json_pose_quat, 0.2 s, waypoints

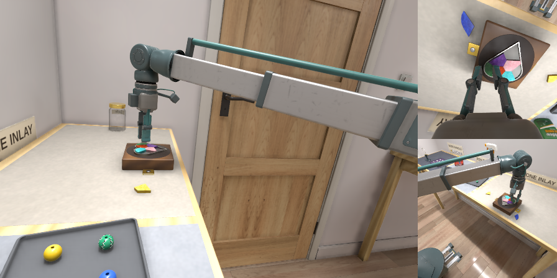R 624 -687 1022, 0 -1 -100, -15 99 -1, 22. Base. Camera 751 -7 1227, -44 -85 -28, -90 43 12
{"arm": {"position": [0.624, -0.687, 1.022], "rotation": [0.001, -0.075, 0.997, -0.003], "gripper": 0.022}, "base": [0.000, 0.000, 0.000]}

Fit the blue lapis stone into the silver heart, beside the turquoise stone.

{"arm": {"position": [0.579, -0.716, 1.026], "rotation": [-0.002, -0.200, 0.980, 0.001], "gripper": 0.030}}
